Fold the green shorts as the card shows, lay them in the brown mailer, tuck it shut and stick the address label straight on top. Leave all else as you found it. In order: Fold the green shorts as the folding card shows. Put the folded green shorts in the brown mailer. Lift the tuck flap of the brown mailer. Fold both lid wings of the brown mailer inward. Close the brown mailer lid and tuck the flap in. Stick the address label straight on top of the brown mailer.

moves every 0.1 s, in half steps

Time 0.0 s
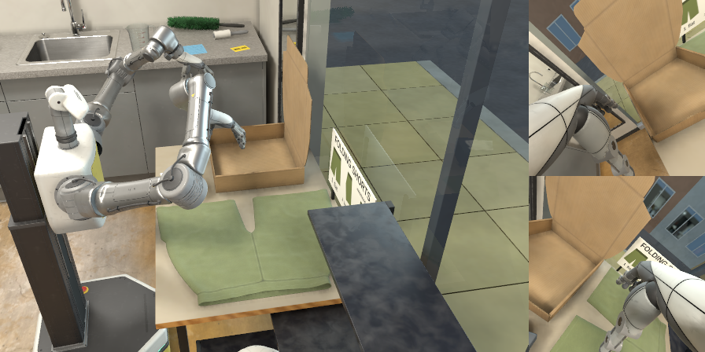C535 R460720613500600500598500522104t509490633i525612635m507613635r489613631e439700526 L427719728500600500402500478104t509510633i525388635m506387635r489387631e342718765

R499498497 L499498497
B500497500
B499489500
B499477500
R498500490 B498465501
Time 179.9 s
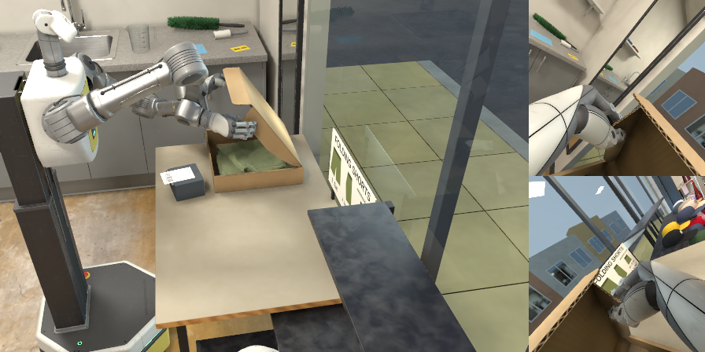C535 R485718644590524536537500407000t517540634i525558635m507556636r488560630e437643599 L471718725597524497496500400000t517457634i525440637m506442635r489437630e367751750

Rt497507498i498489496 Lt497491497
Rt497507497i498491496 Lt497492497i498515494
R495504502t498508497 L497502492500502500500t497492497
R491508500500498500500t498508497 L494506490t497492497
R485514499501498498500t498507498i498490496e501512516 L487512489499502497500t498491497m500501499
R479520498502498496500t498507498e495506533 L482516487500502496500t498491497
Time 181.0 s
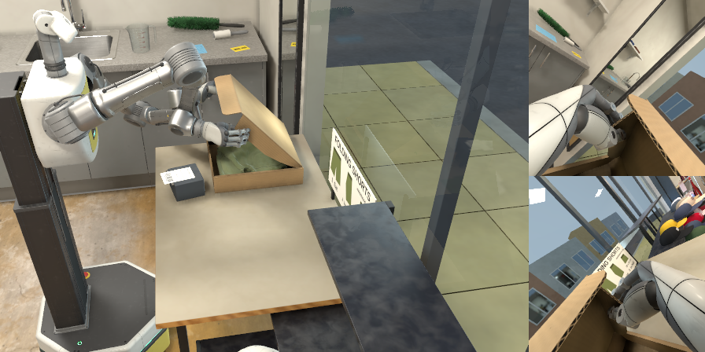C535 R478725643591519537538500407000t517540634i525557635m507556636r488560630e435647609 L464725724598519496496499400000t517458634i527441637m506442634r489437630e357760747

R479526498502500496500t498508498m500495497e499524529 L479526488t498491497e468520489
R479528498502500496500t498508497e499528529 L481526489502502496500t499491497e465530476
R479528497502498496500t498508497e492522539 L482526487500502496500t499491497i495515494e464532473
R479528497502498496500t498508497e492522539 L482526487501502494500t499491497e463528475
R481528497502500496500t498508498m499495498e498530528 L483526489t499491497e461530470
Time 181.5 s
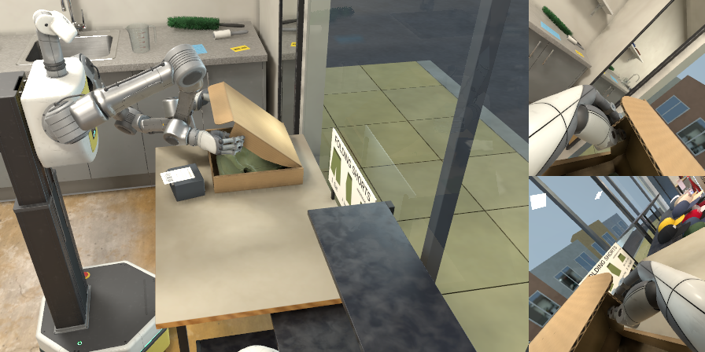C535 R473732642592514537538500407000t517540634i525557635m507556636r488560630e434653618 L459732723599514496496499400000t517458634i526441637m506442634r489437630e347767742

R481528497502500496500t498508498 L482528491502502496500t499491497e461528470
R482530496502498496500t498508498 L485528490500502496500t499491497e461524474
R484528497502498496500t498508497 L487526491501502494500t499491497e464522473
R486526497t498508497i498489495 L487524491t499491497e469520473
R487520498501500498500t498508497 L488520492501502498500t499491497e474518476
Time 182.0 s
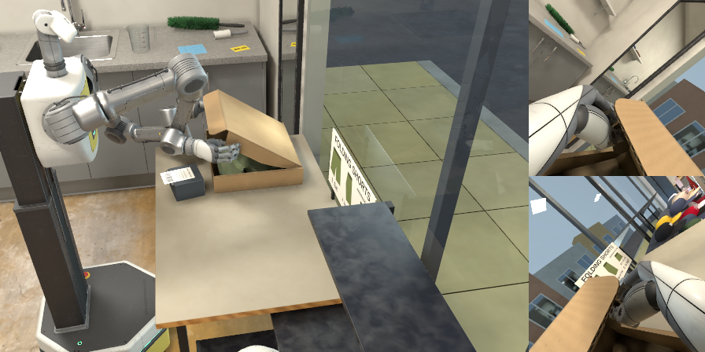C535 R469739641592510538538500407000t517540634i525557635m507556636r488560630e434661622 L455739723599510496496500400000t517458634i525441637m506442634r489437630e337773735

R492516498t498508497i498490496 L492514494499502497500t499491497e480514477
R494510499501498498500t498508497i498491496 L495508493t499491497e488510483
Rt498508497i498490496 Lt499491497e495504491
Rt498508497 L499500493t499491497
Rt498508497i498491496 Lt499491497
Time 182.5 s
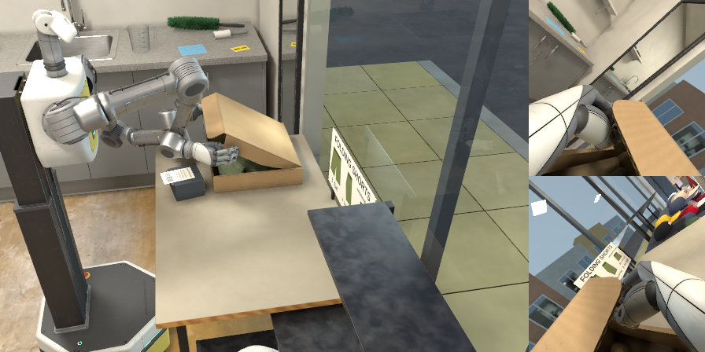C535 R468741641592509538538500407000t517540634i525556635m507555636r488560630e435664623 L454741722600509496496499400000t517458634i525441637m506442634r489437630e333775731

Rt498508498 Lt499491497
Rt499504499i499495498m500498499 Lt499491497
Rt500501500i501500500m500499500 L500498496t499491497
R498500499t500499500i501500500m500501500r500501500 Lt499491497
Ri500501500 L499498497t499491497
R499500497t500498499m500501499r500502500 Lt499491497
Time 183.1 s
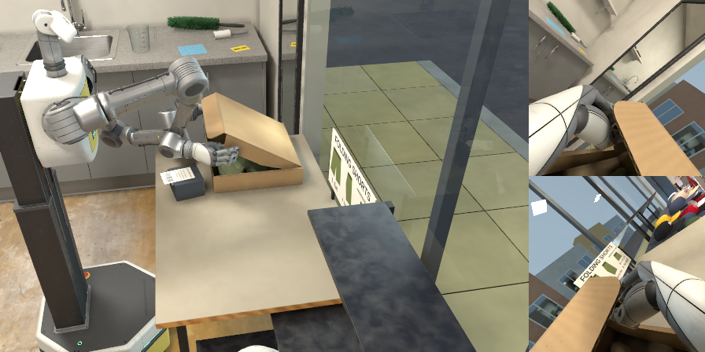C535 R468741641592509538538500408004t517539634i525559635m507558637r488560630e435664623 L454741723600509495496499400000t517458634i525442636m506442634r489437630e333775731

Ri499500499r500502500 L499498497t499491497m500501500
R499500497t499495500i499504499m500504499r500505500 Lt499491497
R497500496t499492500i500509499m499512499r500509501 Lt499491497
Rt498489501i500514500m499513498r500512501 Lt499491497
Rt498490501i499515500m499516498r500511501 Lt499491497i497514494
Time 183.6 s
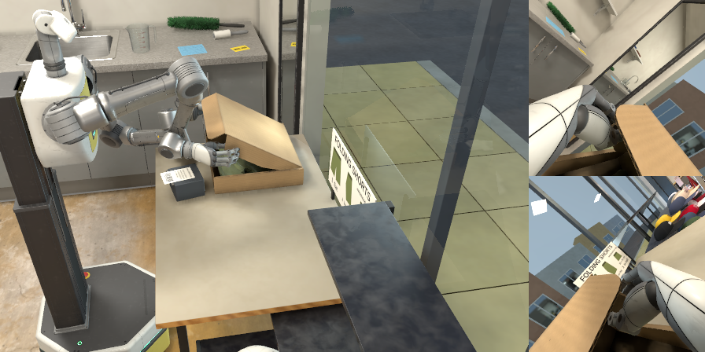C535 R468742640592509538538500408027t515529634i525572635m506572635r488572631e435664623 L454741723599509495495500400000t517458634i525443636m506442634r489437630e333775732

Rt499494501i499512500m499512498r500506500 Lt499491497m500502499
R497498496t500499500i500503501m500505500r500501500 Lt499490497
Ri501497501m501497501 L499500497t499489497
Ri501495501 Lt499489497i497511496m500501500
Rt500501500m500496501 Lt499489497
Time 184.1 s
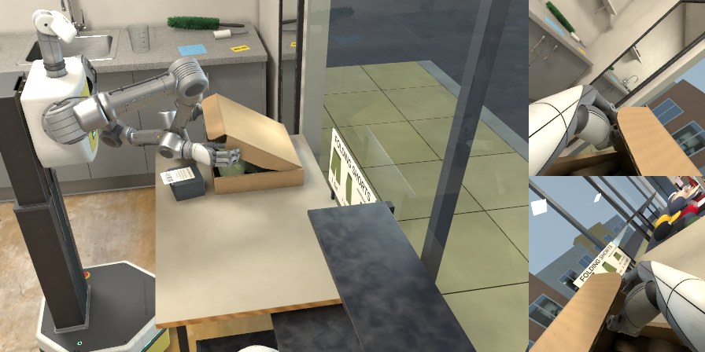C535 R468741640592509538538500408034t515526634i525576636m507576635r488575631e435664623 L454741723599509495495500400000t517459635i524444636m506443634r489437630e333775732

R502498496 L499500497t499489496
Rm500499500 Lt499489496
L499500497t499489496
L499500497t499489496
Lt499489496
R495500497 Lt499488496
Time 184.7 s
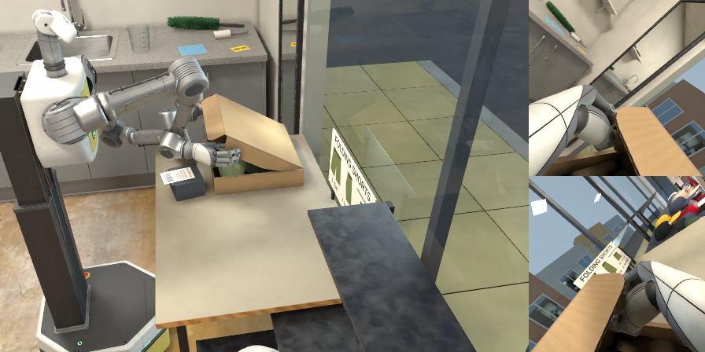C535 R468741640592509538538500408032t515527634i525575636m507575635r488575631e435664623 L454742723599509495495500400000t517459634i524445636m506443634r489437630e333775731

R485500495 Lt499488496
R472500493499500502500 Lt499488496m500501499
R455502487498500504500 Lt499488496
R443502481498498504500 Lt499488496
R447502472497496505500e496508509 Lt499488497i499510496
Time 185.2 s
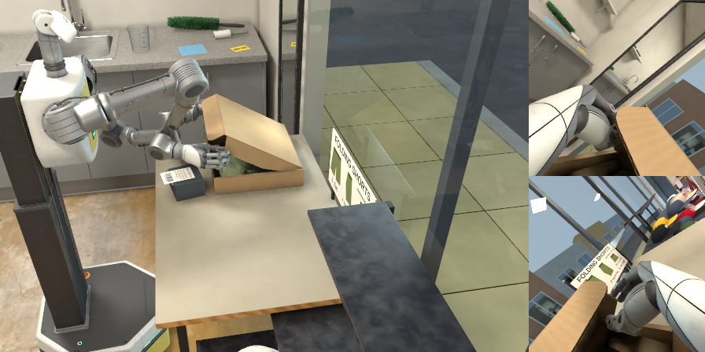C535 R458742637591512539539500408032t515527634i525575636m507575635r488575631e434666624 L454742723599509495495500400000t517459634i524445636m506443634r489437630e333775731

R462500464496494507500e499492502 Lt499488497
R484496450495490511500 Lt499488497
R506494438494486513500 Lt499488496
R513492442493484514500 Lt499488496
R512490453491486513500 Lt499488496
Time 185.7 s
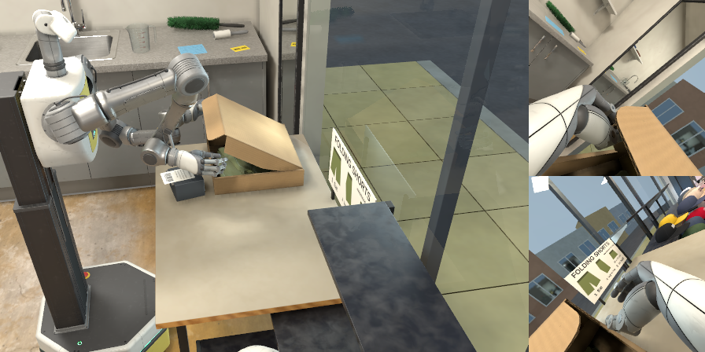C535 R457742624584524548550500413032t515527634i525575636m507575635r488575631e436660619 L454742723599509495495500400000t517459635i525444636m506443634r489437630e333775731

R511488468489486513500 Lt499489496
R515486478490484511500 Lt499489496
R520484483490484511500 Lt499489496
R523486485489484513500 Lt499489496
R529484487488484512500 Lt499489496
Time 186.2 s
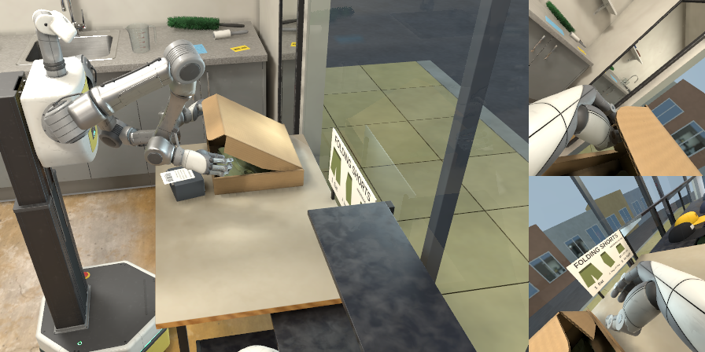C535 R461740620574536557561498421032t515527634i525575636m507575635r488575631e434647612 L454742723599509495495500400000t517459635i525445636m506443634r489437630e333775731

R532482489488484512500 Lt499489497
R533482492488484512500e484442454 Lt499489497
R534482494490486511500r500501500e489446437 Lt499488497
R538484494490486511500e491450429 Lt499488496
R539484497489484513500e488454429 Lt499488496
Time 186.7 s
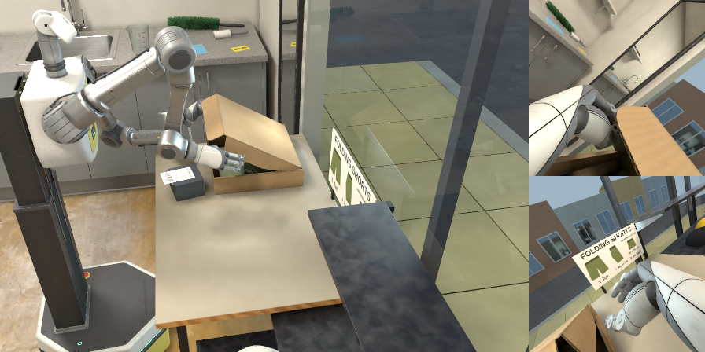C535 R471736619560551562573497432032t515527634i525575636m507575635r488575631e431632599 L454742723599509495495500400000t517459635i525444636m506443634r489437630e333776731

R538484499488482512500e486460429 Lt499489496
R536486500488484512500e486468429 Lt499489496
R538488501490484511500e488474434 Lt499489496
R537488502490484511500e488480443 Lt499489496
R534492503487484509500e491486455 Lt499489496
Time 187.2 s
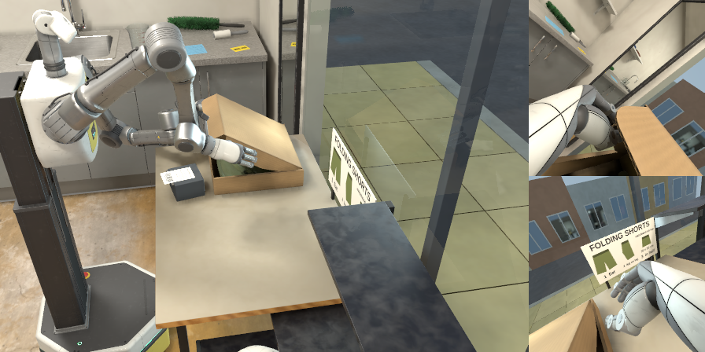C535 R481734620544562564583499444032t515527634i525575636m507575635r488576631e427624581 L454742722599509495495500400000t517459634i525445636m506443634r489437630e333775731

R532494507486484506500e494494471 Lt499489496
R530496511485484504500e498498481 Lt499489497
R530498512484484501500e502504487 Lt499488497
R531498513485484499500e504506493 Lt499488497
R531500515484484501500e505510498 Lt499488496
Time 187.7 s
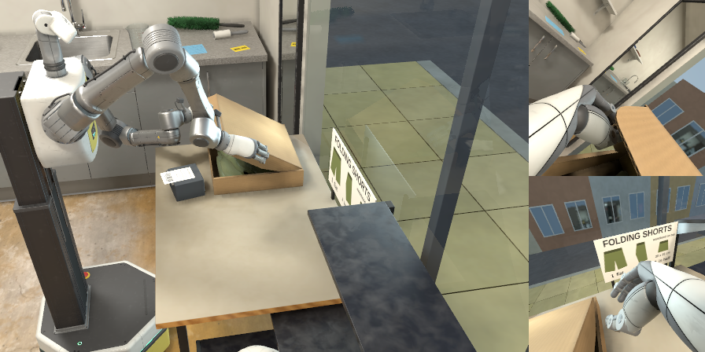C535 R490734623533572561591494458032t515527634i525575636m507575635r488576631e427623576 L454742722599509495495500400000t517459635i525445636m506443634r489437630e333775731

R531500518484484501500e506508501 Lt499489496
R530500521485484499500e508510506 Lt499489496
R531502524485484499500e509512513 Lt499489496
R531504524484484501500e509512518 Lt499488496
R532502525482484500500e509512522 Lt499488496
